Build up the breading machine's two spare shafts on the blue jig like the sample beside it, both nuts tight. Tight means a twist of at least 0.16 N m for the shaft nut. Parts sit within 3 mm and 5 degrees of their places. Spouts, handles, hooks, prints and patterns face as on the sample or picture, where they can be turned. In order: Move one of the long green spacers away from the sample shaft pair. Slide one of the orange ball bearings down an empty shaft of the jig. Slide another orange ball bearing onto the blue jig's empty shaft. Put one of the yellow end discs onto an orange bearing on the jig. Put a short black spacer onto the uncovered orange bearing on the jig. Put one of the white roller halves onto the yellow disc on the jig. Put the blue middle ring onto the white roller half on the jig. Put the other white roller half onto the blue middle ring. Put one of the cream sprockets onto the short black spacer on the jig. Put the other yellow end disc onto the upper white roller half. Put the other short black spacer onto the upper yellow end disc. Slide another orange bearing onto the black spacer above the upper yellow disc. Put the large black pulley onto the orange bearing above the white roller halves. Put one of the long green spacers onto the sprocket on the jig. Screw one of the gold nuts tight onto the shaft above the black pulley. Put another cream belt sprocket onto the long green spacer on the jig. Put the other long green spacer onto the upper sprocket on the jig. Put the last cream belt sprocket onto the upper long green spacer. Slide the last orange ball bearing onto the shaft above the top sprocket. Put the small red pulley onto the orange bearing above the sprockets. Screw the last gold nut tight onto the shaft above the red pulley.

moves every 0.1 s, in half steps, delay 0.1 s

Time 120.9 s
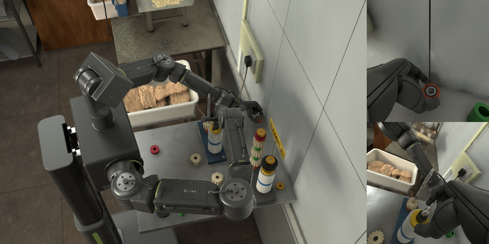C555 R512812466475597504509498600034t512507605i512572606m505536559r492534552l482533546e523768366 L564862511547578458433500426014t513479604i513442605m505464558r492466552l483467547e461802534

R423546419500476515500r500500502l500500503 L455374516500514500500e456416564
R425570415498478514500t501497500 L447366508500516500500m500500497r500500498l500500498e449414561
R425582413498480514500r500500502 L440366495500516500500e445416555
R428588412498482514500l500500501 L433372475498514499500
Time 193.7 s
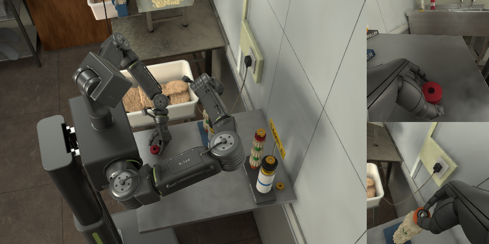C555 R511809499485598514565499576007t513525604i513554605m505537560r492534553l482533548e520757401 L453871477452578460437500577034t513493604i513429606m506464562r492466555l482467550e416796554

R500526496t501511497i502489497r500501498l500501499
R500530496500500500500t500512496i501488496
R499532497t500513496i501487496m500500499
R499530497t501514495i502486495l500500499
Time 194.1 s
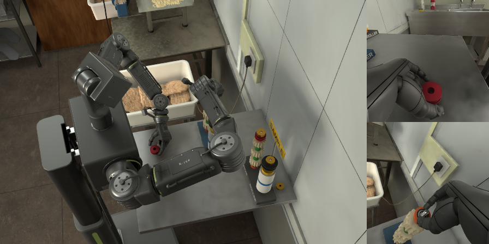C555 R511812499485598514565499576007t514526604i513554605m505537558r492535551l482534547e521759401 L453871477452578460437500577034t513493604i513429606m506464562r492466555l482467550e416796554

R499524497t500516495i502485495
Rt501517494i503484494m500500499r500500499
R499512497500500500500t501518494i503483494
Rt501519493i503481493
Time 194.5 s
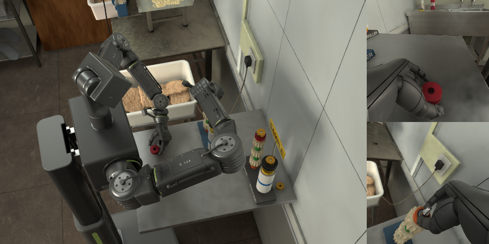C555 R511814499485598514565499576007t514526604i515554605m505537557r492535551l482534546e521760401 L453871477452578460437500577034t513493604i513429606m506464562r492466555l482467550e416796554

hold
R496510498500500500500t501521492i501479491m500500499r500500499l501500499
hold
Rt502523490i503477490
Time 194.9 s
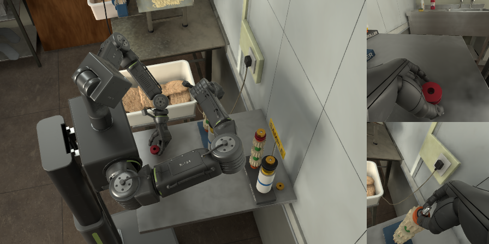C555 R511814499485598515565499576007t514526604i513554605m505537556r492535550l482534545e521760401 L453871477452578460437500577034t513493604i513429606m506464562r492466555l482467550e416796554

hold
R499512497t502525489i505476489m500500499r500501499l500501499
R498514499t502526488i504474488
R498518499t502527487i505473487m500501498r500501499
